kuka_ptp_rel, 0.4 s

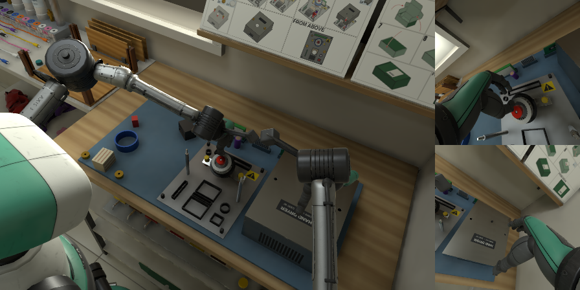R joints 128 54 -91 96 87 -77 33, 583 -205 258, 0 -1 -100, 98 19 0, 96, tips 15 -12 123, 21 106 124, 4 106 125, -13 107 122, -28 104 102. L joints 129 24 -116 94 77 -82 103, 592 93 109, 0 0 -100, -83 -56 0, 23, tips 16 -33 121, 24 -71 125, 6 -71 125, -10 -40 66, -22 -39 59. Torso joints 186. Base. Camera 178 -357 811, 44 50 -75, 78 -62 4

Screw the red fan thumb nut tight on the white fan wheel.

R: PTP_REL {A1 -0.07, A2 -0.02, A3 -0.02, A4 -0.18, A5 0.03, A6 0.07, A7 -0.15}
L: PTP_REL {A1 -0.23, A2 -4.23, A3 -0.66, A4 -4.96, A5 4.14, A6 -5.03, A7 7.51}
L: GRIP(65.3)
L: SET_thumb({thumb_x 0.0, thumb_y 5.5, thumb_z -0.5})
